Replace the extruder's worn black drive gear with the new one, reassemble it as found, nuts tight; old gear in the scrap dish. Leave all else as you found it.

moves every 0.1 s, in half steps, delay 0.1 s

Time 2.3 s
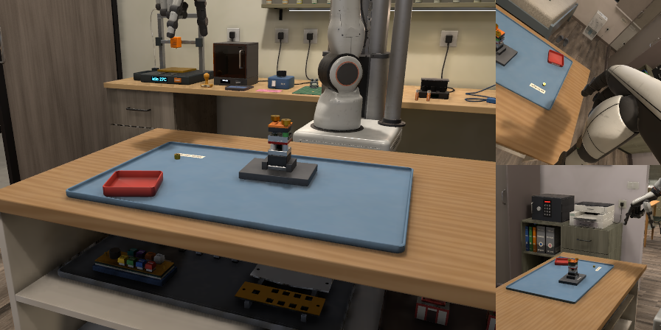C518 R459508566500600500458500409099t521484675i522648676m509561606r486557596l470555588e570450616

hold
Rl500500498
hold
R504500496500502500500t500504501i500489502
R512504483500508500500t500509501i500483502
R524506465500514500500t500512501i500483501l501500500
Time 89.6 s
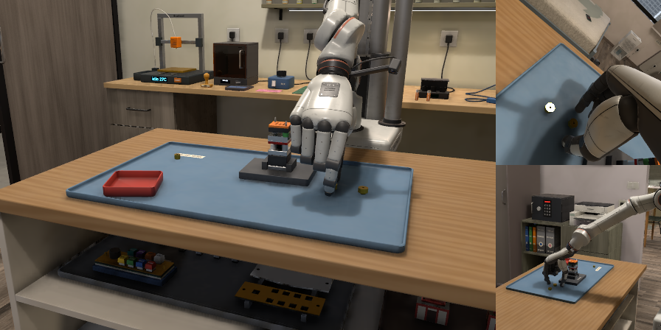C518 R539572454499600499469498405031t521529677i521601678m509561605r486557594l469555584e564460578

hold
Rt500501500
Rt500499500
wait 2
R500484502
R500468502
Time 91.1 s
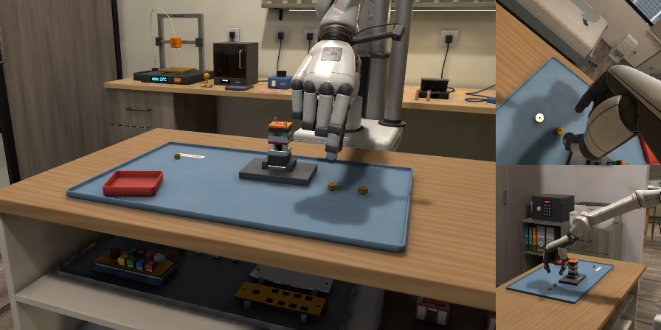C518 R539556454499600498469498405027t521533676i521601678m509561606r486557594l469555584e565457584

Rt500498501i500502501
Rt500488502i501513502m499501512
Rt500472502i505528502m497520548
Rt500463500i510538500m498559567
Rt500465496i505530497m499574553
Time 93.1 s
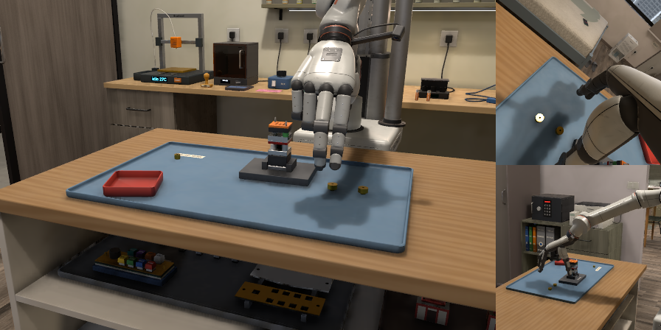C518 R539556454499600498469498405136t521484675i533644678m509649678r486557594l469555584e565457584

R493442509t500515501i500490500m500488500
R486428516t500513500i500490500m500488500
R469426529t500513500i500488500m500488500
R451436546t500513500i500489500m500488500
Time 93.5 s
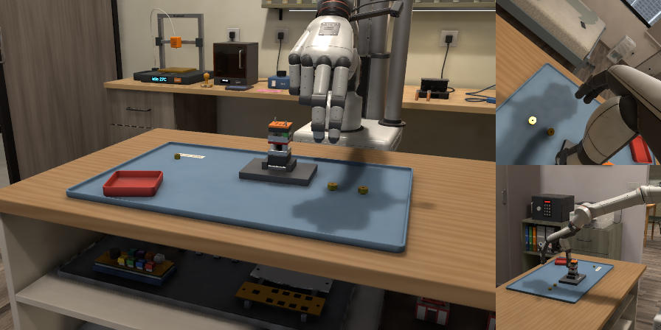C518 R537544456499600498469498405107t521504677i534631678m509633678r486557594l469555584e566455588

R436460559t500513500i500489500m500488500
R429484566t500511500i500488500m500488500
R428502562500502500500t500510500i500489500m500488500
R438512555t500509500i500488500m500488500
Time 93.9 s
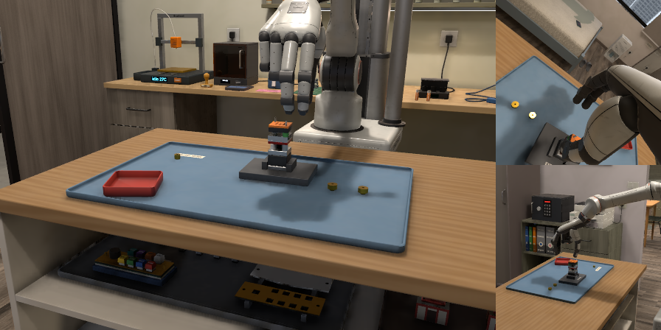C518 R523537469499600497469497405075t521520677i534615678m509617678r486557594l469555584e565453598

R460524538500500500500t500508500i500490500m500488500
R482528518t500501500i500498500m500499500r500500499l501500499
R494518505t500498500i500498500m500499500r499500500l501500500
Rt500498500
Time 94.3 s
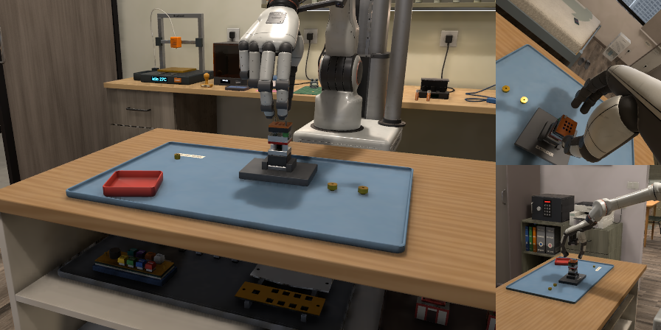C518 R515542475500600497469497405059t521527677i534606678m509607678r486557594l470555584e565452601

R500498502t500503500i500496500m500496500r500500499l500500499
Rt500502500i500498500m500498500r501500500l500500501
Rt500502500i500498500l500500501
Rt500502500i500501500m500499500r500500501
Rt500503500i500499500r499500500l500500499
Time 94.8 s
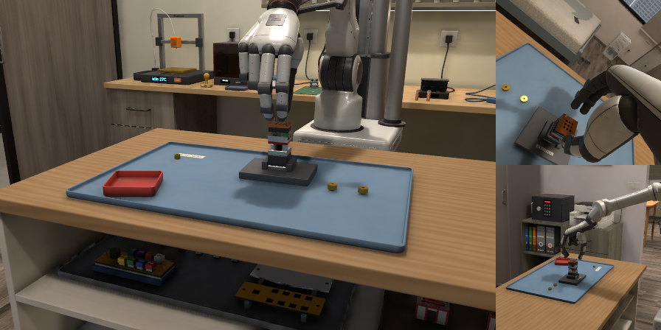C518 R515542475499600497469497405055t521528677i534603678m509605678r486557594l470555585e565452601

Rt500501500i500501500l501500500
hold
hold
R500514502
R500528502
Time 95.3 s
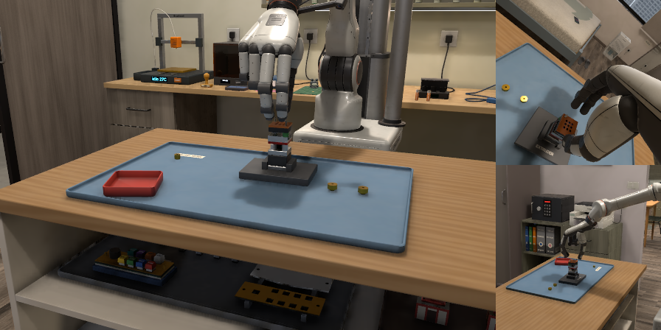C518 R515542475499600497469497405053t521529677i534604678m509604678r486557594l470555585e565452601

R500536502
R500532502
R500518502
hold
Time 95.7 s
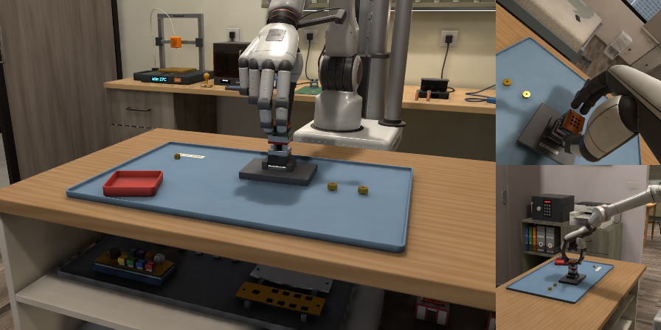C518 R515549475499600497469497405053t521529677i534604678m509604678r486557594l470555585e564453599

hold
Rt500503500i500496500m500497500
Rt500505500i500494500m500495500
R500500502i500494500m500495500
Rt500504500i500494500m500495500
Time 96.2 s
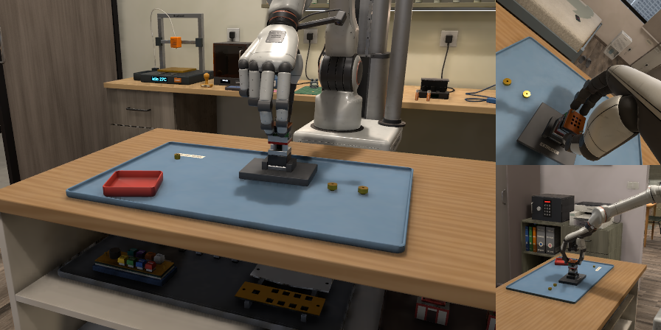C518 R515550475499600497469497405045t522533677i534599678m509600678r486557594l470555585e564453599

Rt500504500i500494500m500495500
Rt500504500i500494500m500495500
Rt499500500i500499500m500495500
Rt500501500i500498500m501500500
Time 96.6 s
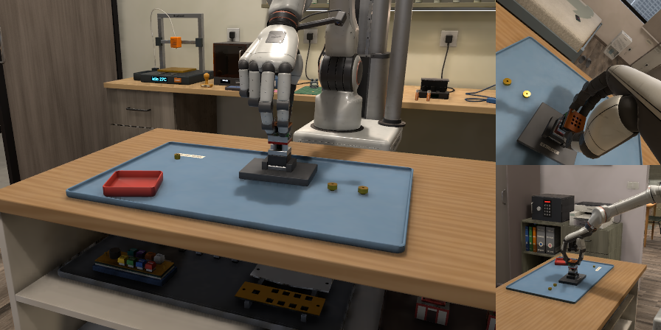C518 R515550475499600497469497405037t522536677i534594679m509594678r486557594l470555585e564453599

Rt500508499i499495499m500498499r500501498l500500498
Rt501515497i499492498m500495498r500500496l500500496
Rt501517496i499491497m499493497r500500496l501500496
Ri499491497r500500496l501501496
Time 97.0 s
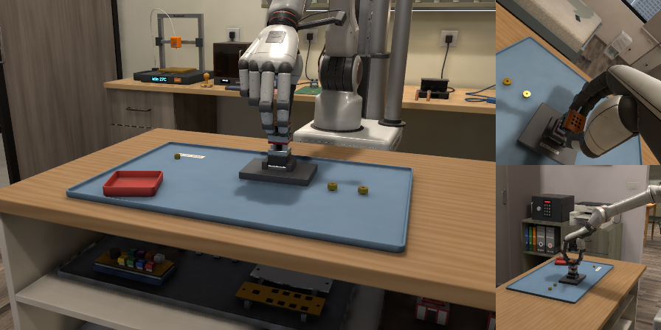C518 R515550475499600497469497405035t521537677i534593679m509594678r486557592l470555583e564453599

Rt502517496i499489498m500491498r500500496l501501496
Rm500492498r500501496
Rr500501496l501501497
R500496502i498490497r500501496l500501497
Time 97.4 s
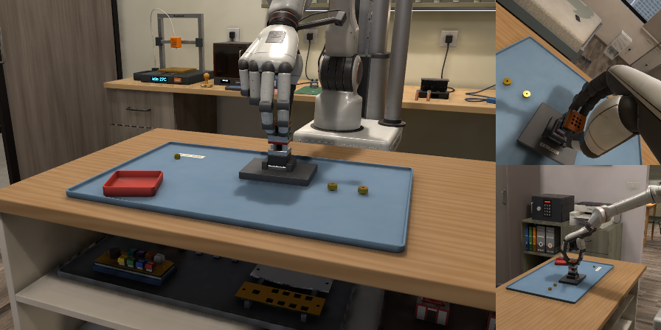C518 R515550475499600497469497405034t521537677i534592679m509593678r486557586l470557577e564453599

R500486502
R500474502r500501497l500501497
R500466502
R504464500r499502498l500501498
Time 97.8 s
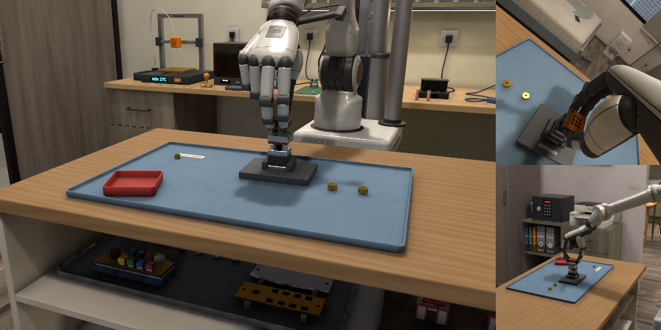C518 R515547475499600497469497405034t521537677i534592679m509593678r486558582l469558574e564452599

R521462488
R543462473
R566474457r500502498
R583488447
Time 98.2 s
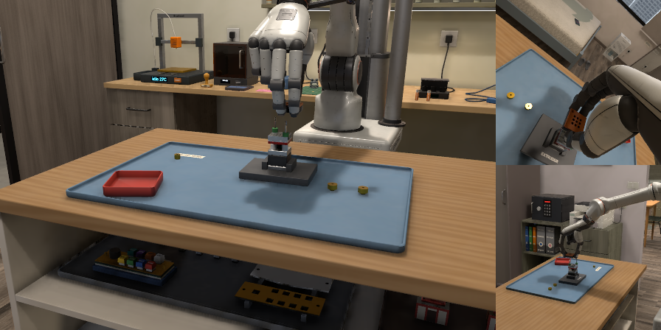C518 R520539472499600497469497405034t521537677i534592679m509593678r486559580l469559573e565452600

R588500442
R586508442
R583530447
R574554454
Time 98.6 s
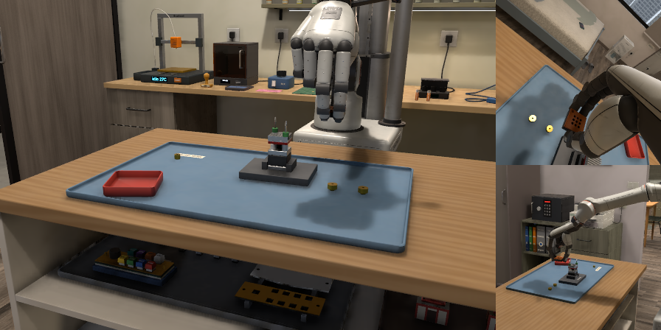C518 R541540458499600498469498405034t521537677i534592679m509593678r486561579l469559572e567454593

R555578466
R536590478
R519592490
R510584495
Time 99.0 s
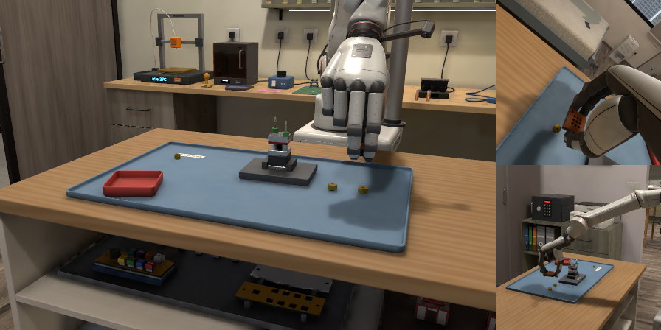C518 R552557450499600498469498405034t521537677i534592679m509593678r486561579l469559572e568457583

R502560500
R498536504
R499520506
R498512502500500500500
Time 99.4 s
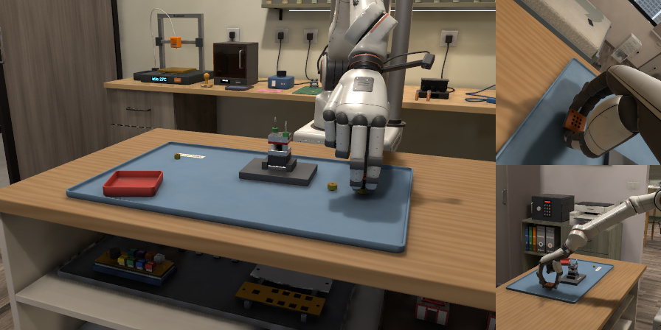C518 R553570450499600498469497405034t521537677i534592679m509593678r486561579l469559572e568460577

R498506502
hold
hold
hold
hold
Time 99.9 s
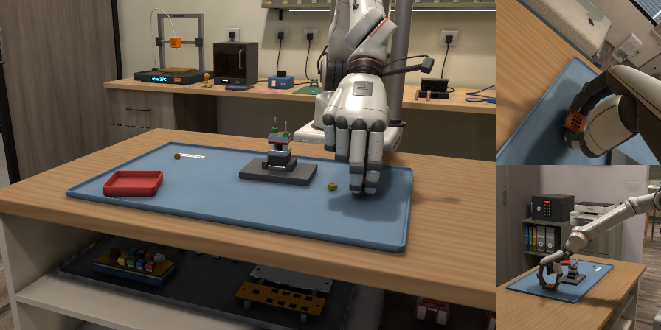C518 R553571450499600498469498405034t521537677i534592679m509593678r486561579l469559572e568460576

hold
R498498502
R496498502
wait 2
Rt503518496l500501500
hold
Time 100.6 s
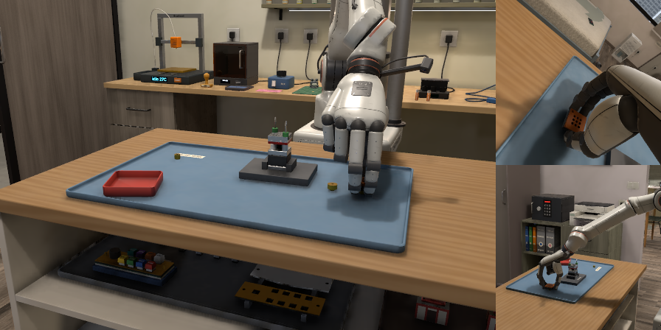C518 R552571450499600498469498405034t521537677i534592679m509593678r486561579l469559572e568460576

Rt501509498i499495499m500496499
Rt499500500i500499500m500501500l500499500
Rt499499500i500501500
Rt500499500i500502500m500502500
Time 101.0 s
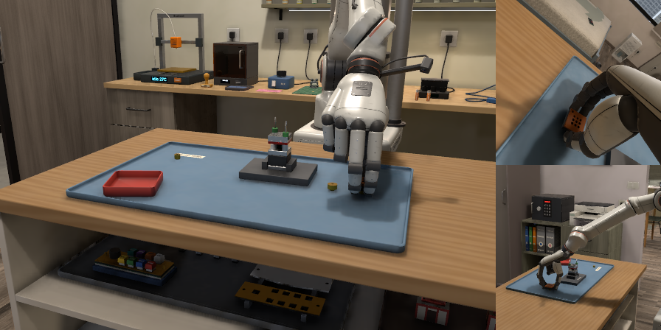C518 R552571450499600498469498405036t522536677i534593679m509594678r486561579l468560572e568460576

Rt500499500i500502500m500502500
Rt500498500i500503500m500503500
Rt500493500i500509500m500508500r500498505l501500503
Rt500494500l501498504
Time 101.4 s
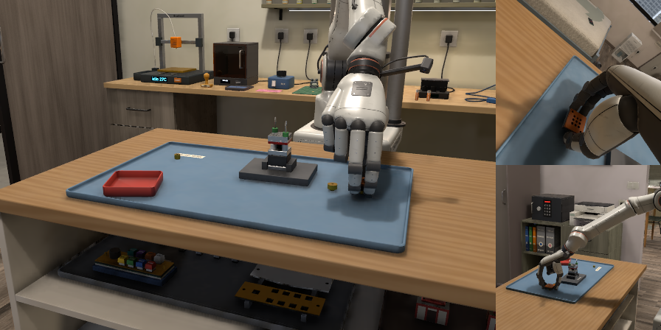C518 R552571450499600498469498405040t521534677i534595679m509596678r486561579l468559572e568460576

Rt500497500r500497509l502497509
Ri500501499r500499506l501499505
Ri500500499l501500503
Rr500500503l500500502
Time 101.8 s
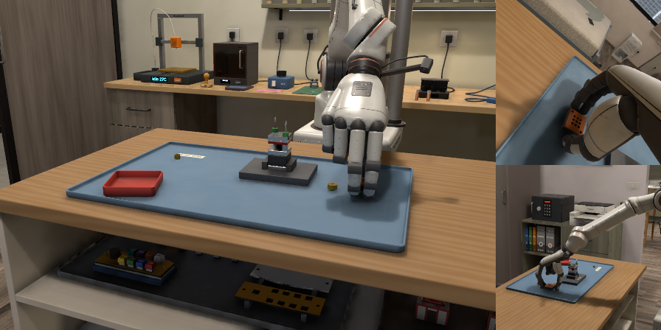C518 R552571450499600498469498405053t521529677i534603679m509603678r486558588l469556580e568460576

Rr500500503
Rr500500503l500500502
Rr500500503l501500502
Rr500499502l501500502
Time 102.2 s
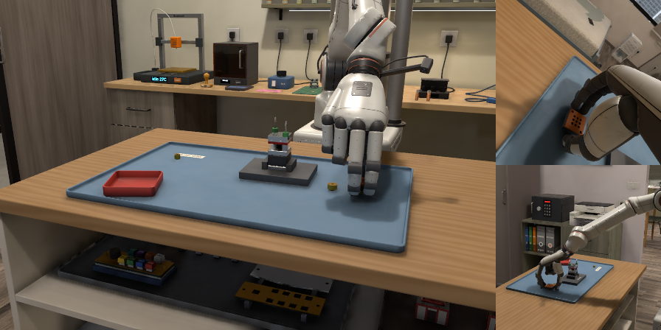C518 R552571450499600498469498405053t521529677i534603678m509604678r486558591l469556582e568460576

hold
Rl500499501
hold
R500488504
R500474504
R498452502
R496428502
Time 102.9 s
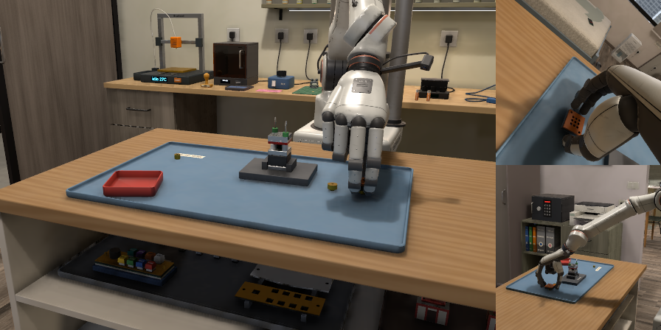C518 R553569450499600498469498405053t521529677i534603678m509604678r486557593l469555584e568459578

R491410507
R483404514
R470406521
R453416533
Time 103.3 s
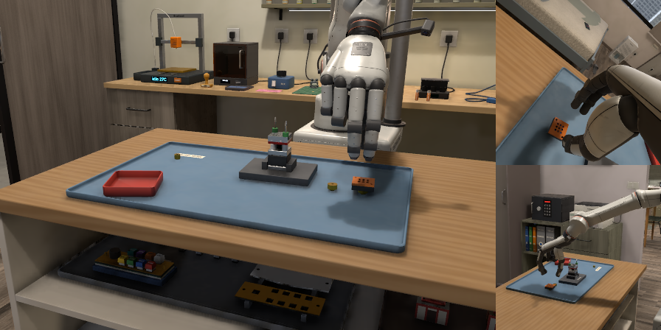C518 R551551451499600497469497405053t521529677i534603678m509604678r486557593l469555584e568456584

R436436545
R425458552
R418480557
R416494559
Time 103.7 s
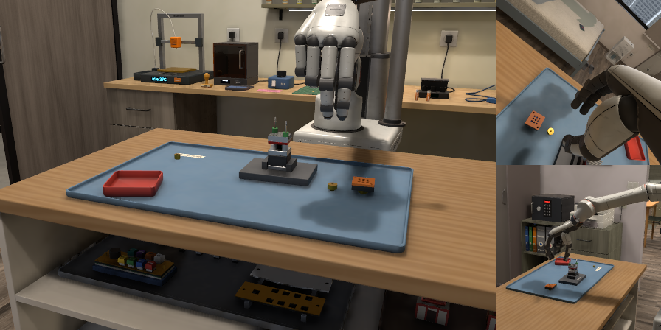C518 R538537460499600497469497405053t521529677i534603678m509604678r486557593l469555584e567453594

R418504557
R419510555
R438516543
R467524526
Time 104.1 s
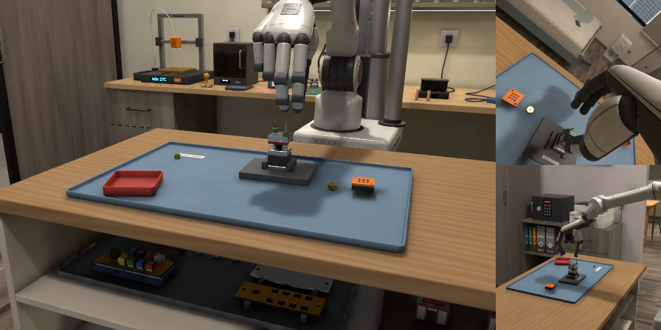C518 R520537472499600497469497405053t521529677i534603678m509604678r486557593l469555584e565452600

R487524511
hold
hold
hold
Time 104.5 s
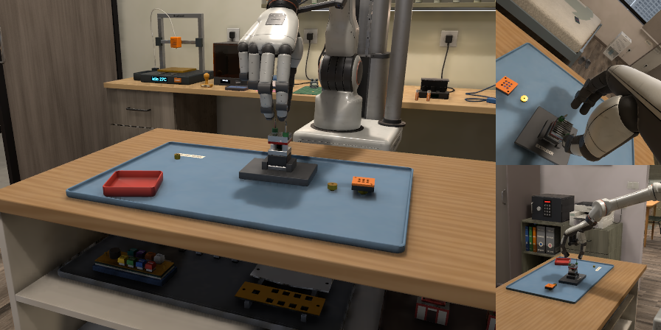C518 R515542476499600498469498405053t521529677i534603678m509604678r486557593l469555584e565452601

hold
hold
R502498500
hold
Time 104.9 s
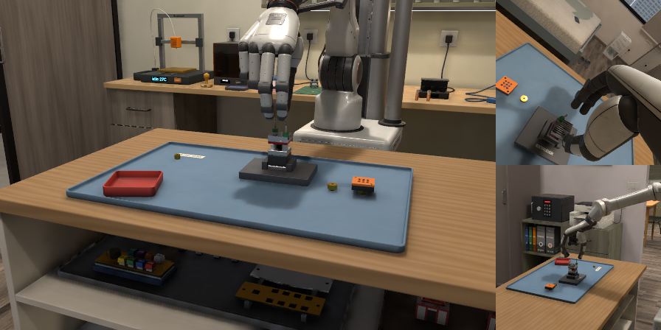C518 R515542476499600498469498405053t521529677i534603678m509604678r486557593l469555584e565452601

hold
hold
R500516502
R500534502
R500548502
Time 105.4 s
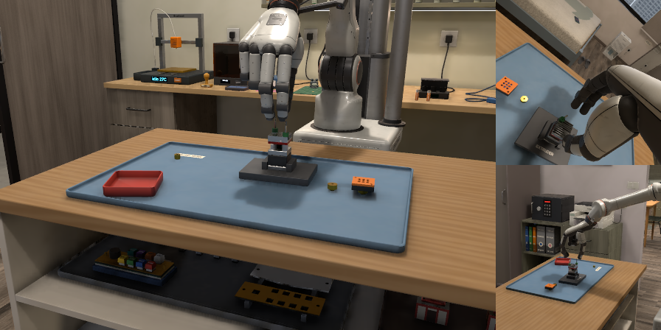C518 R515543475499600498469498405053t521529677i534603678m509604678r486557593l469555584e564452600

R500552504
R500550504
R500536502
R500518502
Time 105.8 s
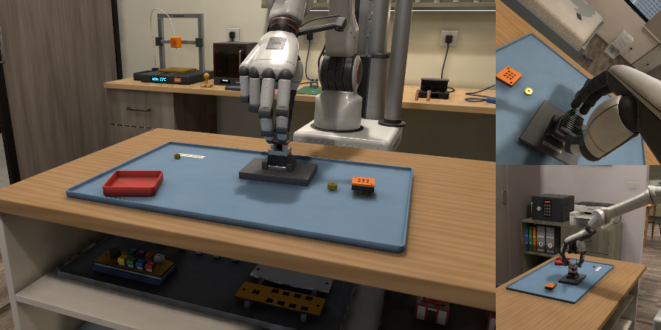C518 R515554475499600498469498405053t521529677i534603678m509604678r486557593l469555584e563453597

hold
hold
hold
Rt500507499i500495500m500494499
hold
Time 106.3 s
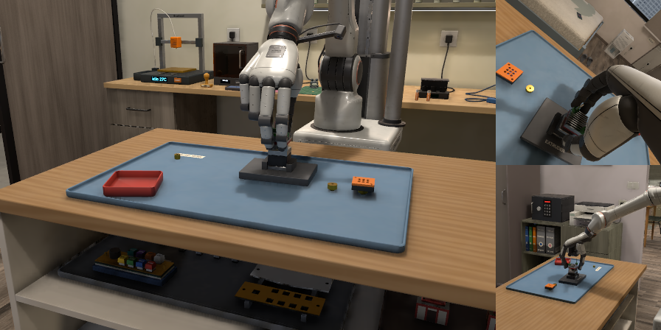C518 R515557475499600498469498405053t521529677i534603678m509604678r486557593l469555584e563453596

Ri500495500m500495500
Rt500503500i500495500m500496500
Rm500496500
Rt500503500i500495500m500495500
